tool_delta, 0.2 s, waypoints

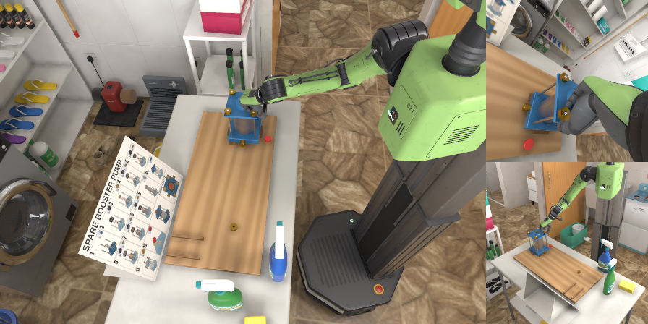R -23 962 840, 12 97 20, -85 0 53, 20, tips 15 22 125, 15 71 126, 6 44 74, -10 40 66. Base. Camera 1169, -6 84 54, 100 7 0

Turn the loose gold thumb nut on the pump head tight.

R500500501500500499499t500500500i500499500m500500500r500500500 B500500500
